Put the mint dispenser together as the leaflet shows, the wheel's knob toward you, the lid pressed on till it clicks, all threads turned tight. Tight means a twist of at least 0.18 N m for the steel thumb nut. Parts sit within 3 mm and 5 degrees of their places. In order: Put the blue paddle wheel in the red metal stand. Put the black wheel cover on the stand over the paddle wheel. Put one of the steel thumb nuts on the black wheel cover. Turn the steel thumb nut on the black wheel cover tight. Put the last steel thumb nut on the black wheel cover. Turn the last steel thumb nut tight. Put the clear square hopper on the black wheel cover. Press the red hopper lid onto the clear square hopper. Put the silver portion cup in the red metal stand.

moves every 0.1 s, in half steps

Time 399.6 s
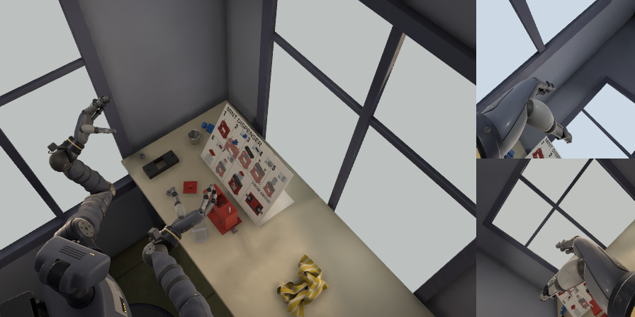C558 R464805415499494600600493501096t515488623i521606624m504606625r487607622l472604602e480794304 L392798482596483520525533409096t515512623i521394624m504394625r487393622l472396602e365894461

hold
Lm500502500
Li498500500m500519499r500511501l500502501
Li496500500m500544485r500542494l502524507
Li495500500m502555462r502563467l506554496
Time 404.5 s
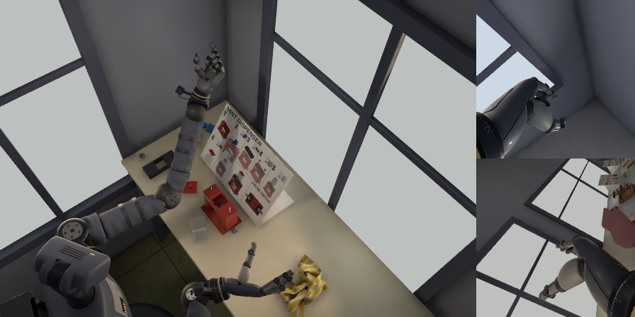C558 R520784352562477575577501436096t515488623i521606624m504606625r487607622l472604602e477805255 L472760517488401503429506430028t515483625i515423626m506457575r490460566l478461559e437853435

L492498505498500498500
L483492509494502495500
L469482515491506489500e491500513
L456472522487510483500e486496523
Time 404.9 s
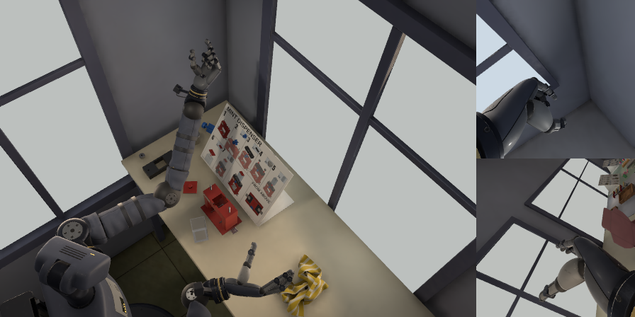C558 R520784352562477575577501436096t515488623i521606624m504606625r487607622l472604602e477805255 L467757519482402509427507432028t515483625i515423626m506457575r490460566l478461559e436853437

L444468529482512479500e482494528
L432464532478516474500e478494530
L428464530475520470500e475492536
L428462528473524468500e469490541
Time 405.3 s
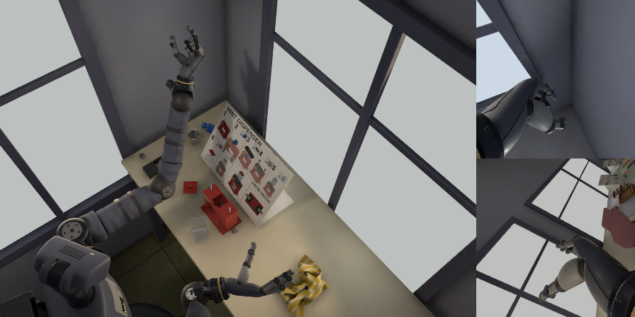C558 R520784352562477575577501436096t515488623i521606624m504606625r487607622l472604602e477805255 L452750527465411529421512440028t515483625i515423626m506457575r490460566l478461559e431851443

L434466526473530464500e463490543
L442474521471534462500
L451482516467536463500e456486548
L467492511463538465500e448490548
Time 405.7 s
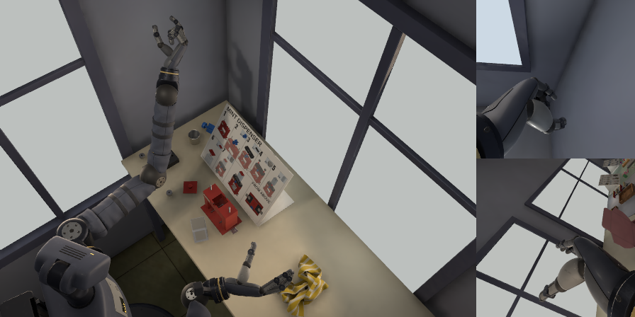C558 R520784352562477575577501437096t515488623i521606624m504606625r487607622l472604602e477805255 L441746532455429554413522456028t515483625i515423626m506457575r490460566l478461559e423848453

L481506508461538467500e446486549
L494522504459538469500e445488545
L506536501456536472500e445488539
L514554499452530476500e441490537
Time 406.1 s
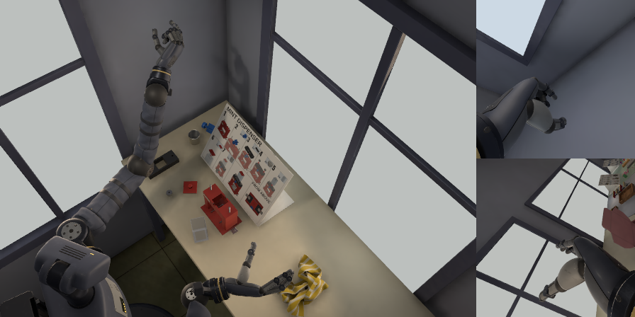C558 R520784352562477575577501436096t515488623i521606624m504606625r487607622l472604602e477805255 L440753534463466586409533474028t515483625i515423626m506457575r490460566l478461559e411846463

L516568497450524480500e443492533
L516580497451518484500e446492529
L512586495451512488500e450492524
L505590492451506492500e448490522
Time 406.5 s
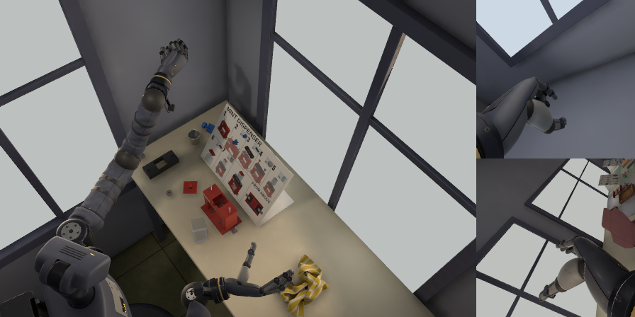C558 R520784352562477575577501436096t515488623i521606624m504606625r487607622l472604602e477805255 L443772533472504596410533472028t515483625i515423626m506457575r490460566l478461559e399845469

L499588490455502494500e455494518
L493582491459498495500e465496513
L491572493466494499500e469492511
L491558493472494500500e473492508
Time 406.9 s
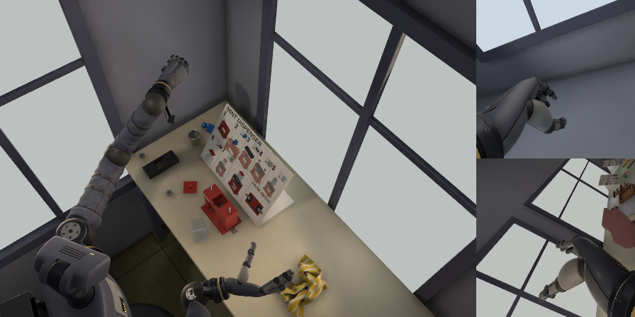C558 R520784352562477575577501436096t515488623i521606624m504606625r487607622l472604602e477805255 L442791531469530590411526461028t515483625i515423626m506457575r490460566l478461559e390844473

L492542495480496500500e482494505
L494524497488496499500e490496503
L498510498e500500500
L500502498498500500500e500498500
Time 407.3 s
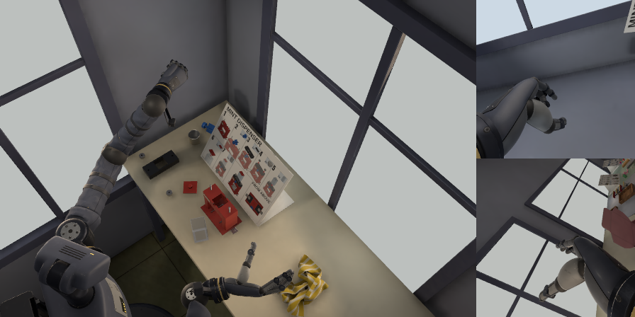C558 R520784352562477575577501436096t515488623i521606624m504606625r487607622l472604602e477805255 L441796530468537587412523458028t515483625i515423626m506457575r490460566l478461559e387843473

hold
hold
hold
B501500495
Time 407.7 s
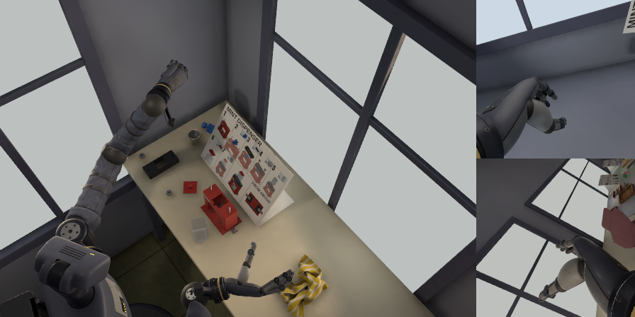C558 R520784352562477575577501436096t515488623i521606624m504606625r487607622l472604602e477805255 L441796530468538587412523458028t515483625i515423626m506457575r490460566l478461559e387843473

B503500484
B506500470
R504502496 L506500498 B509500457
R505502494 L508500495 B511499446
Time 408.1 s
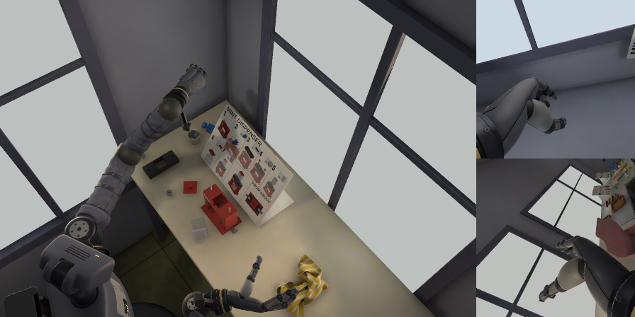C558 R523784338569477568570500429096t515488623i521606624m504606625r487607622l472604602e473805248 L463796524477538590408523467028t515483625i515423626m506457575r490460566l478461559e400843473

B513499437
R500500496 L504498496 B515499431
B515499427
B515499425
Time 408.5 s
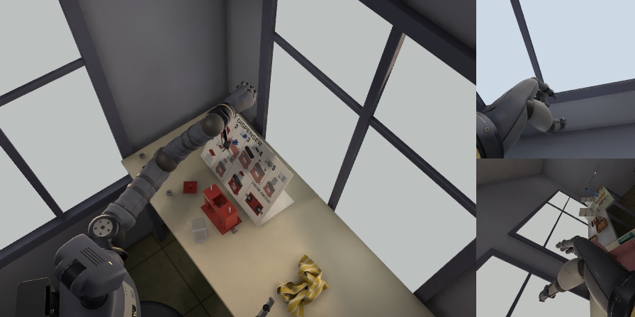C558 R527784308582477552554501416096t515488623i521606624m504606625r487607622l472604602e458805232 L508796503497538593403523487028t515483625i515423626m506457575r490460566l478461559e434843467

R500500498500502500500 B515499427
B515499430
B514499436
B512499444
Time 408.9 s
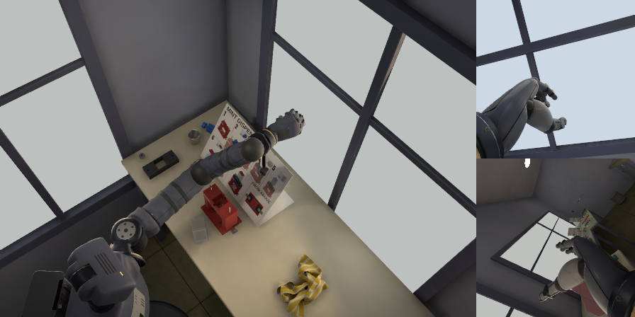C558 R524784280591477533534501406096t515488623i521606624m504606625r487607622l472604602e440805219 L545796474515537591403523507028t515483625i515423626m506457575r490460566l478461559e467843454

B509499455
R496498502 B507500466
R496498504 L494498504 B504500480
R499498506500498500500 L495500506
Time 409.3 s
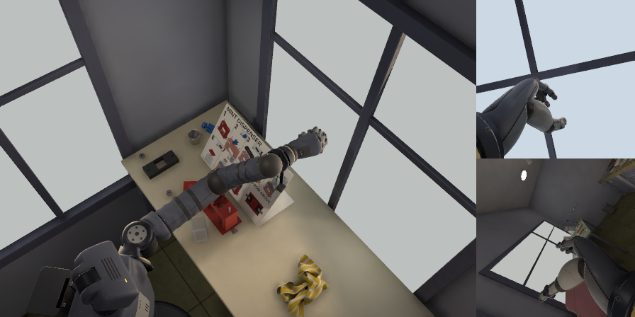C558 R521785268594477525526501403096t515488623i521606624m504606625r487607622l472604602e430805214 L559796459523537590404523516028t515483625i515423626m506457575r490460566l478461559e482843444

B502500506
R498498504 L497500506 B504500519
B506500532
L502502504 B508500544
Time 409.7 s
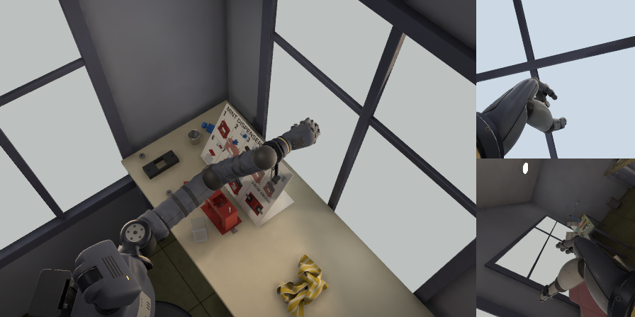C558 R525784275592477531532501405096t515488623i521606624m504606625r487607622l472604602e438805216 L553795468519537591403523511028t515483625i515423626m506457575r490460566l478461559e478843449

R502500504 L500502504 B510500554
R500500506 L498502504 B511500562
B513501569
R500498502 L498500502 B514501574
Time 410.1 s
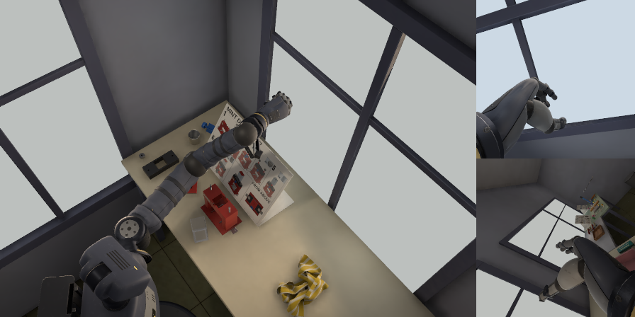C558 R541784304584477549551501414096t515488623i521606624m504606625r487607622l472604602e465805226 L528796499499537593403523490028t515483625i515423626m506457575r490460566l478461559e461843462

B514501576
R500500502 B514501576
B515501575
B514501571
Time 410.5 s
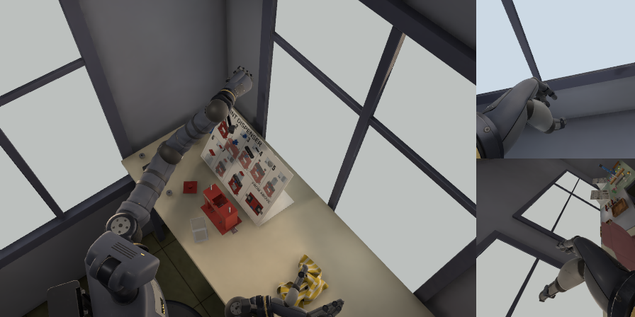C558 R552784339571477567569501428096t515488623i521606624m504606625r487607622l472604602e495805246 L494796525479537590408523469028t515483625i515423626m506457575r490460566l478461559e437843474

B512501566
B511501558
R498498496 B510500549
B508500538
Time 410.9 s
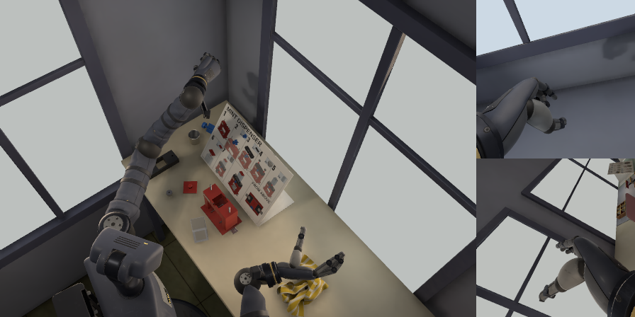C558 R554784365558477578580501440096t515488623i521606624m504606625r487607622l472604602e515805265 L466796540464538585414523454028t515483625i515423626m506457575r490460566l478461559e417843480

L504498496 B505500527
R500500494 B502500514
R499500492 L504498496
hold
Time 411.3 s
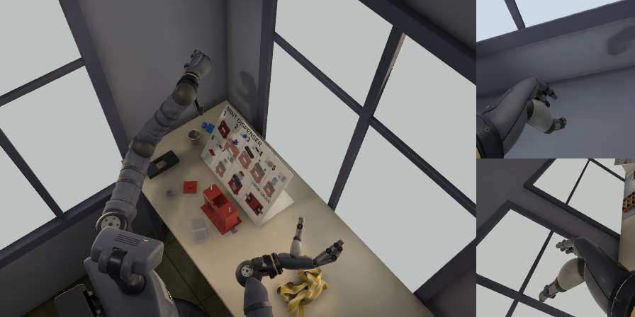C558 R554784370555477580582501443096t515488623i521606624m504606625r487607622l472604602e520805271 L460796542461538584416523451028t515483625i515423626m506457575r490460566l478461559e411843481

hold
hold
hold
hold
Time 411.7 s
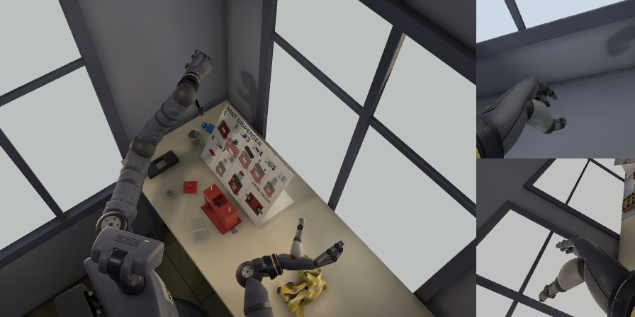C558 R554784370556477580582501443096t515488623i521606624m504606625r487607622l472604602e519805271 L460796542461538584416523451028t515483625i515423626m506457575r490460566l478461559e412843481

hold
hold
hold
hold
L500518504494500495500
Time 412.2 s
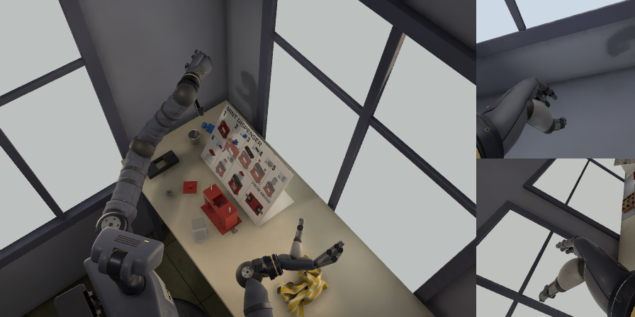C558 R554784370556477580582501443096t515488623i521606624m504606625r487607622l472604602e519805271 L460796541461537584416523451028t515483625i515423626m506457575r490460566l478461559e412843481

L499538508487500489500
L499560514481498486500
L499574518476498480500
L500582520474498478500
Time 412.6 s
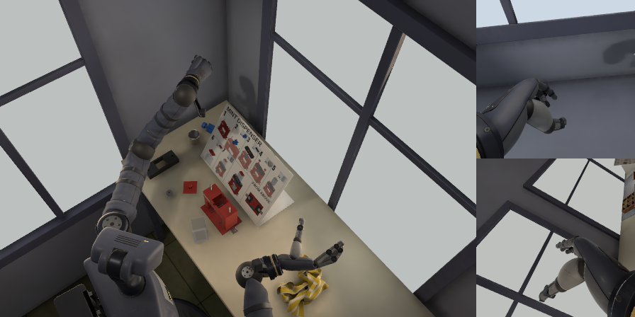C558 R554784370556477580582501443096t515488623i521606624m504606625r487607622l472604602e519805271 L461808544465553578419525447028t515483625i515423626m506457575r490460566l478461559e410848481

L500584520472498478500
L498586520470496478500
L498586520472496478500
L500586520472496478500
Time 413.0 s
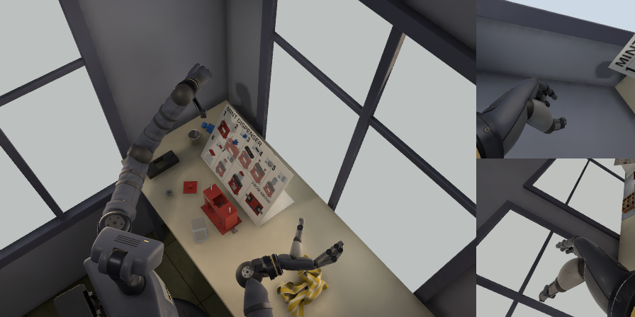C558 R554784370556477580582501443096t515488623i521606624m504606625r487607622l472604602e519805271 L461826547473571565424526440028t515483625i515423626m506457575r490460566l478461559e407857481

L500586520470496478500
L500586520470496478500
L498586520470496478500
L498586520470496478500
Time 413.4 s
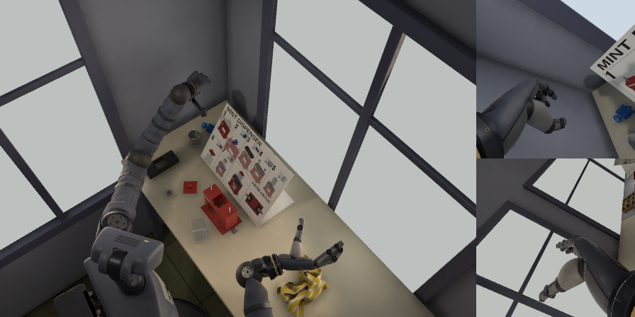C558 R554784370556477580582501443096t515488623i521606624m504606625r487607622l472604602e519805271 L461848552486588545431524431028t515483625i515423626m506457575r490460566l478461559e404864480

L498586522472496480500
L500588522472494480500
L500588522470494480500
L498590520470496482500
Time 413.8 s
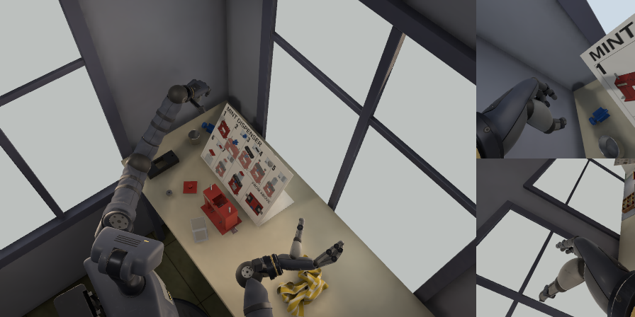C558 R554784370555477580582501443096t515488623i521606624m504606625r487607622l472604602e519805271 L461865555497596526437519425028t515483625i515423626m506457575r490460566l478461559e403870478

L498590520470496482500
L498592520470494482500
L498592520470494482500
L498590520473494484500
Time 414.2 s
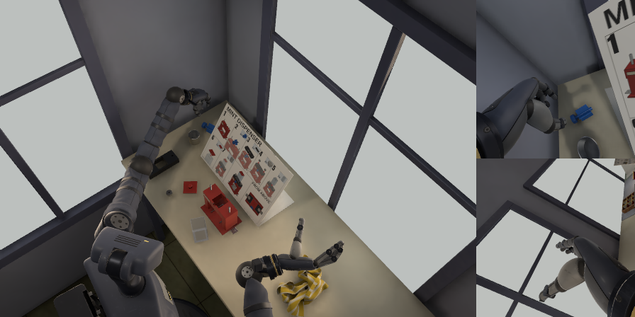C558 R554784370556477580582501443096t515488623i521606624m504606625r487607622l472604602e519805271 L461888559512599501442508419028t515483625i515423626m506457575r490460566l478461559e405873477

L499582516475496486500
L499564510483496489500
L498544504490498495500
L500522500
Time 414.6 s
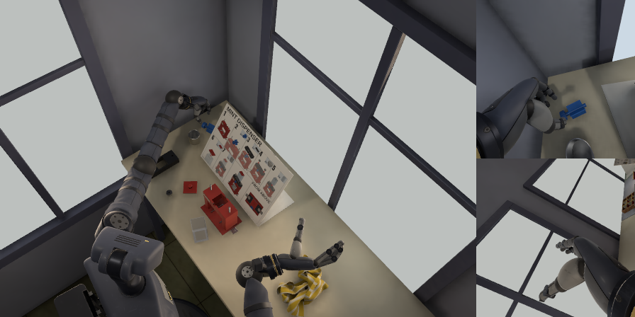C558 R554784370556477580582501443096t515488623i521606624m504606625r487607622l472604602e519805271 L461902561520597487444501417028t515483625i515423626m506457575r490460566l478461559e408873477

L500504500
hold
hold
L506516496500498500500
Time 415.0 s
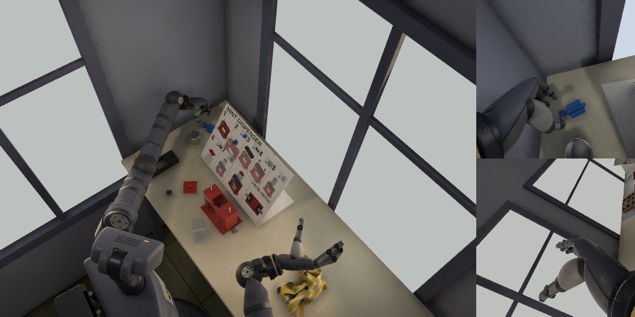C558 R554784370556477580582501443096t515488623i521606624m504606625r487607622l472604602e519805271 L461903561520597487444500417028t515483625i515423626m506457575r490460566l478461559e408873477

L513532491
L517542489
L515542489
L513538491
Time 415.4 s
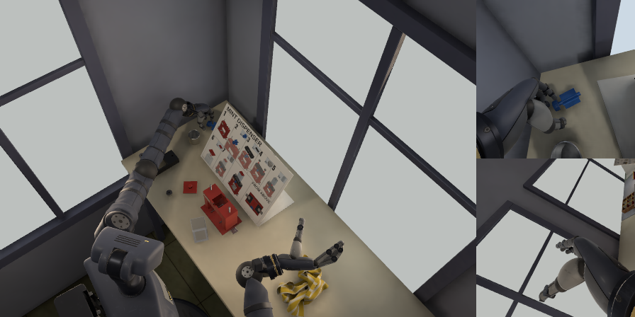C558 R554784370556477580582501443096t515488623i521606624m504606625r487607622l472604602e519805271 L465912559520597486445500417028t515483625i515423626m506457575r490460566l478461559e408878475

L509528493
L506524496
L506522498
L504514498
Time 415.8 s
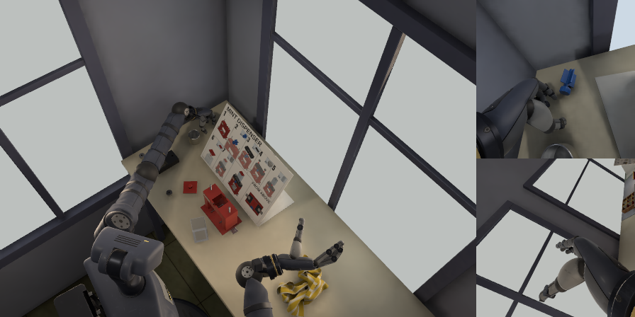C558 R554784370556477580582501443096t515488623i521606624m504606625r487607622l472604602e519805271 L466918558520597486445500417028t515483625i515423626m506457575r490460566l478461559e409880474

hold
hold
hold
hold
L498488500500492494500t500501500i500499500
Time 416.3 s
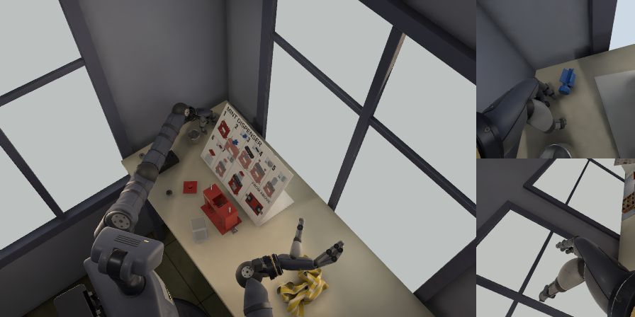C558 R554784370556477580582501443096t515488623i521606624m504606625r487607622l472604602e519805271 L466918558520597487445500417028t515483625i515423626m506457575r490460566l478461559e409880474

L498474500497486488500t500502500i500498500
L498468502495480482500
L500468504492474479500
L504474506492472477500e486514495
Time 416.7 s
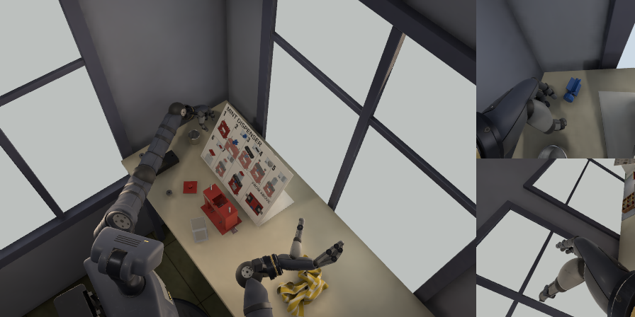C558 R554784370556477580582501443096t515488623i521606624m504606625r487607622l472604602e519805271 L466911559534593487458503409031t515485625i515422626m506457575r490460566l478461559e406883473

L509484507492470477500
L511490509492470479500
L513494509492472477500
L515498509490472477500
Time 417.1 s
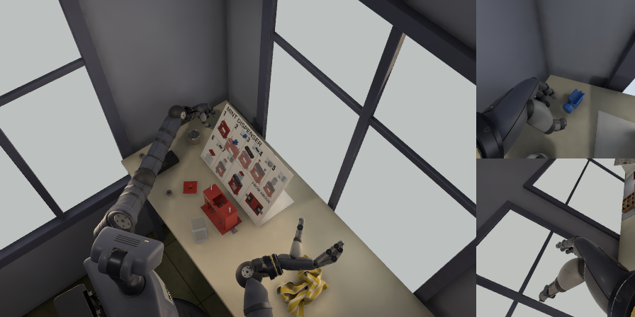C558 R554784370556477580582501443096t515488623i521606624m504606625r487607622l472604602e519805271 L470909561554584492482502402031t515485625i515422625m506457575r490460566l478461559e405887471

L515500509490472477500
L517500509488474475500
L519506510488476477500
L529522508491482483500
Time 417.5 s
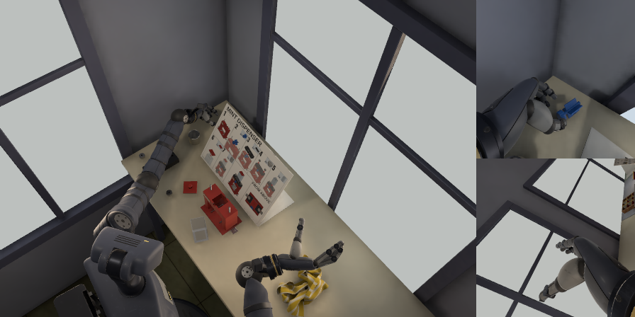C558 R554784370556477580582501443096t515488623i521606624m504606625r487607622l472604602e519805271 L474909563569573497501494400031t515485625i515422625m506457575r490460566l478461559e409890469

L536536503495490490500
L534536499498496496500
L524528500
L520520498
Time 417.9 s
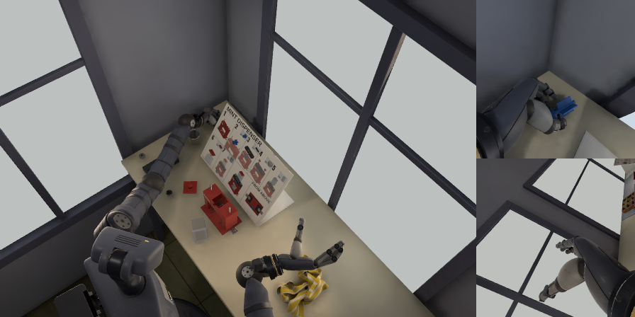C558 R554784370556477580582501443096t515488623i521606624m504606625r487607622l472604602e519805271 L481916563571570497503493400031t515485625i515422625m506457575r490460566l478461559e414890467

L516516499
L510510499
hold
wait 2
Lt500494500i500505500
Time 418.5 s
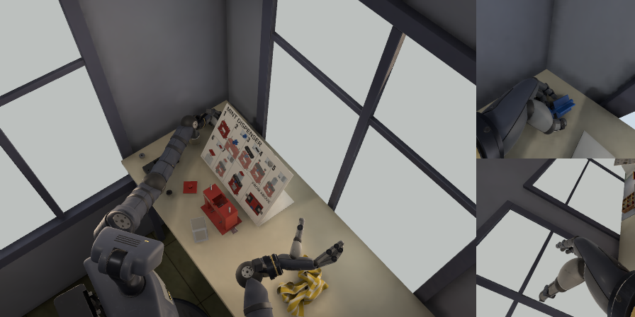C558 R554784370556477580582501443096t515488623i521606624m504606625r487607622l472604602e519805271 L483918563571570497504493400031t515485625i515422625m506457575r490460566l478461559e416889467

hold
Lt500494500i500505500
Lt500495500i500505500
Lt500495500i500505500
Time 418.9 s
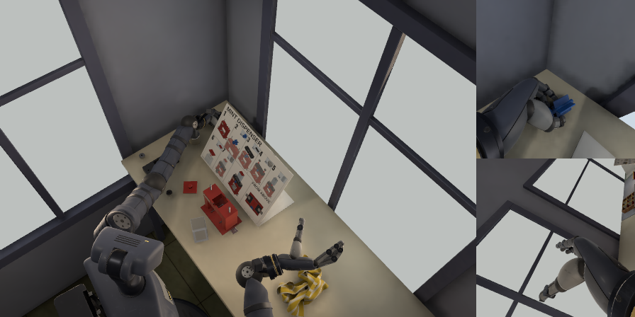C558 R554784370556477580582501443096t515488623i521606624m504606625r487607622l472604602e519805271 L483918563571570497504493400022t515479625i515427626m506457575r490460566l478461559e416889467

Lt500495500i500506500
Lt500495500i500506500
Lt500495500i500506500
Lt500495500i500506500
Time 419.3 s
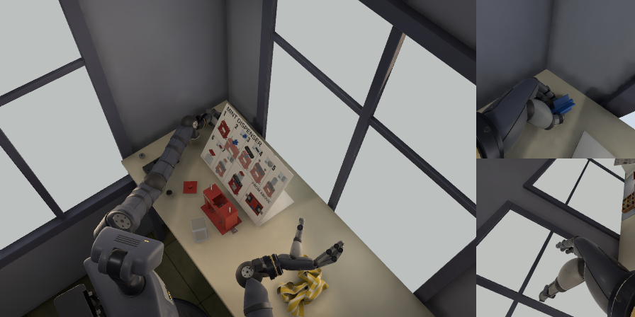C558 R554784370556477580582501443096t515488623i521606624m504606625r487607622l472604602e519805271 L483918563571570497504493400013t515473625i515433626m506457575r490460566l478461559e416889467

Lt500495500i500506500
Lt500495500i500506500
Lt500494500i500502500
Lt500497499i500504499
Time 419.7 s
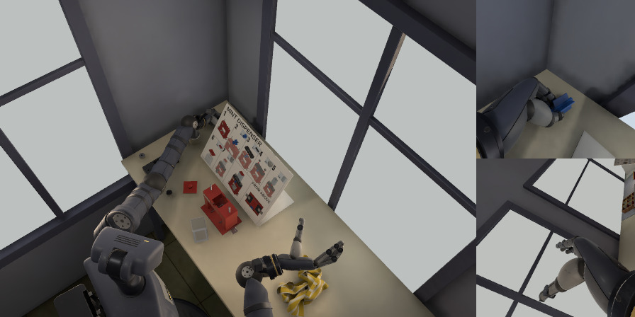C558 R554784370556477580582501443096t515488623i521606624m504606625r487607622l472604602e519805271 L483918563571570497504493400005t515468625i515439626m506457575r490460566l478461559e416889467

Lt501491497i502511497m500500498r500500499l501500499
Lt501485495i503517494m500500497r500500497l501500497
Lt501483494i503517493m500500497
L498488498t502482494i503517493m500500497r500500497l501500497
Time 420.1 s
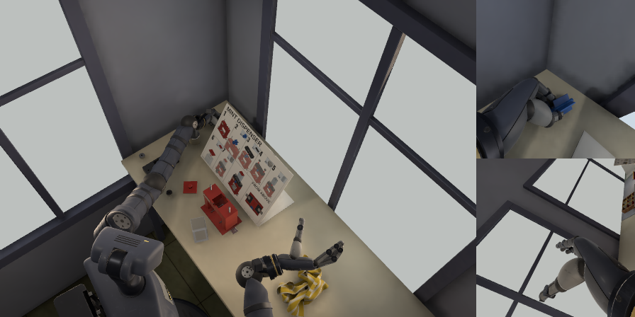C558 R554784370556477580582501443096t515488623i521606624m504606625r487607622l472604602e519805271 L483918563571570497504493400002t515466624i516442625m506456572r490460563l479461557e416889467

L496468496t501487496i501511496m500500497r500500497l501499498
L488440495t501490497i501509497m500500497l501499498
L475418486500502500500t501492498i501507498m500500497r500500497l500500498
L458414475500506500500m500500497l500500498
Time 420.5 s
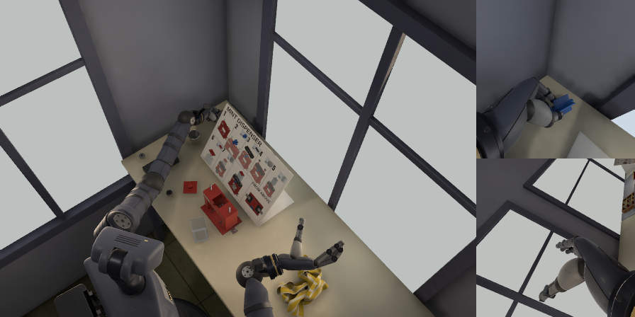C558 R554784370556477580582501443096t515488623i521606624m504606625r487607622l472604602e519805271 L480906562571571497503493400002t515466624i516442625m506456569r490460560l479460554e413890468

L441426463500510500500t501490497i501509497m500500497r500499497l500500498
L426438456500512500500t502488497i502511497m500500497l500499498
L422444452498514500500t502487496i502512496m500500497
L423444448498514500500t502485495i502514495r500499499l500499499
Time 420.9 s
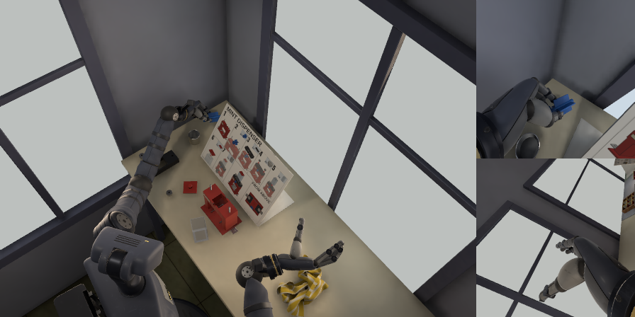C558 R554784370555477580582501443096t515488623i521606624m504606625r487607622l472604602e519805271 L465892553570571492496493400002t515466624i516442625m506456565r490459557l479460552e400894467

L431440441500514498500t502483494i502515494m500499498l500499499
L446440432500516498500i503516494r499499499
L463442421498516500500r499499499
L487446413498516500500
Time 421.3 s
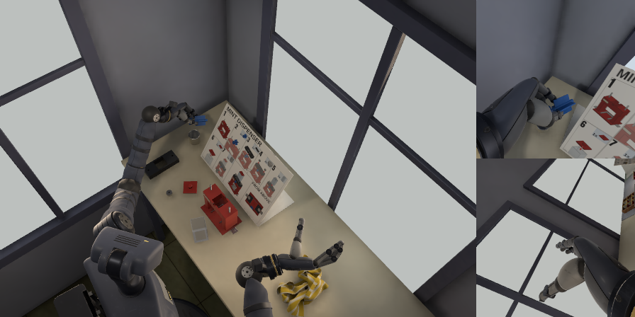C558 R554784370556477580582501443096t515488623i521606624m504606625r487607622l472604602e519805271 L454879538570570485486493401002t515465624i516442625m506455563r490458556l478459551e389896465

L511450409500514500500
L531456409500514500500
L545464410498512500500
L555468413498512500500
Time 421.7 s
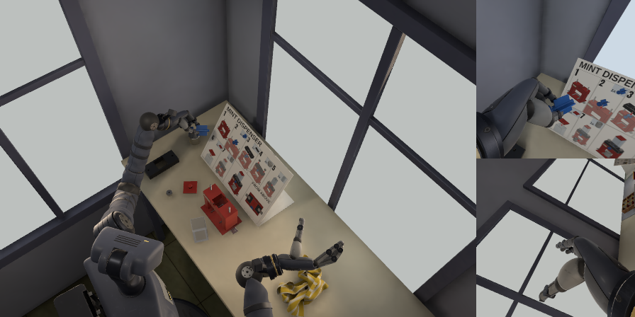C558 R554784370556477580582501443096t515488623i521606624m504606625r487607622l472604602e519805271 L459870518568571479477493403002t515465624i516442625m506455563r490458556l478459551e390897464

L561470415498510500500
L560472419498510498500
L554474423500510498500
L545478436500508500500
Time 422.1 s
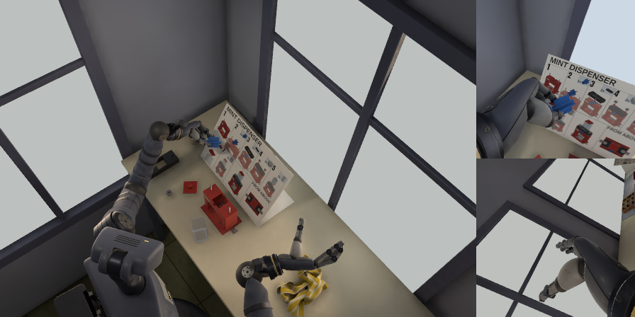C558 R554784370556477580582501443096t515488623i521606624m504606625r487607622l472604602e519805271 L470864502567570475471493404002t515465624i516442625m506455563r490458556l478459551e397897465

L534484453
L520490472498504498500
L507494489t503486495i502514495r500499499
Lt503491497i501509497
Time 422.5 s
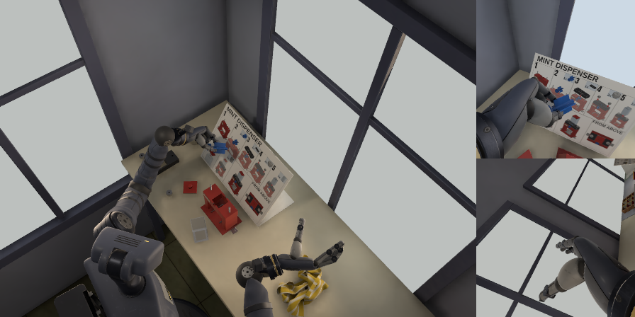C558 R554784370556477580582501443096t515488623i521606624m504606625r487607622l472604602e519805271 L477861493566570472468493405002t515465624i516442625m506455563r490458556l478459551e400896465

L500500500500500500500t502493498i500507498r500499500
hold
Ll500500501
B497500505
